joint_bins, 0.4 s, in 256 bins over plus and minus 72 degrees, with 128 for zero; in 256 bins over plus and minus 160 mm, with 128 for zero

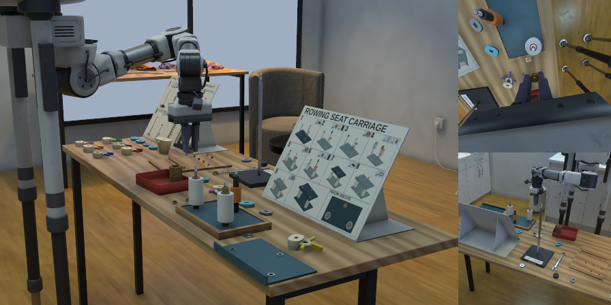R joints -14 104 88 131 78 83 -25, 457 -283 176, 0 1 -100, -100 2 0, 15. Torso joints 592. Base. Camera -299 -1731 539, 51 83 -23, 85 -52 0

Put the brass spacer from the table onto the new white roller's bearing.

140 128 130 119 128 128 124 19 128 128 128 128
